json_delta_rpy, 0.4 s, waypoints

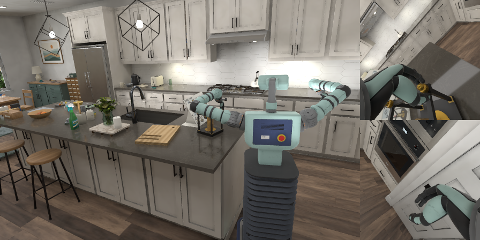R 493 -460 252, 0 0 -100, -5 -100 0, 26, tips 13 19 105, 20 59 106, 6 58 105. L 488 355 202, -1 0 -100, -98 18 1, 24, tips 13 -21 104, 20 -58 105, 6 -58 105. Base. Camera -1515 195 786, 92 25 -31, 24 -97 -6

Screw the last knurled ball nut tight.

{"right": {"position": {"x": 0.9, "y": 0.2, "z": -0.2}, "rotation": {"roll": 0.0, "pitch": 0.0, "yaw": 0.6}, "thumb": {"thumb_x": -0.2, "thumb_y": -0.7, "thumb_z": -0.4}, "middle": {"middle_x": 0.0, "middle_y": 0.2, "middle_z": 0.1}}, "left": {"position": {"x": 1.1, "y": -0.7, "z": 0.4}, "rotation": {"roll": 0.2, "pitch": -0.4, "yaw": 45.7}, "thumb": {"thumb_x": 0.1, "thumb_y": 0.1, "thumb_z": 0.0}, "index": {"index_x": 0.0, "index_y": -0.1, "index_z": 0.0}, "middle": {"middle_x": 0.0, "middle_y": 1.0, "middle_z": 0.0}}, "base": {"forward": 0.1, "left": 0.0, "turn_left": 0.0}}
